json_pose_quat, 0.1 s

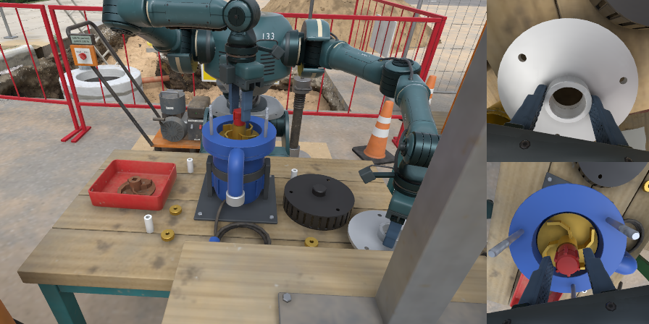R 434 -5 973, 0 0 -100, 82 58 0, 40. L 606 341 778, 0 0 -100, -86 50 0, 56. Base. Camera 1110 24 1260, -85 -2 -53, -4 100 3
{"right": {"position": [0.434, -0.005, 0.973], "rotation": [0.000, -0.460, -0.888, 0.002], "gripper": 0.040}, "left": {"position": [0.606, 0.341, 0.778], "rotation": [0.000, 0.498, -0.867, 0.000], "gripper": 0.056}, "base": [0.000, 0.000, 0.000]}

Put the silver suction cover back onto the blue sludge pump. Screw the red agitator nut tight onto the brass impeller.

{"right": {"position": [0.433, -0.005, 0.973], "rotation": [-0.001, -0.212, -0.977, 0.002]}, "left": {"position": [0.605, 0.341, 0.780], "gripper": 0.046}}
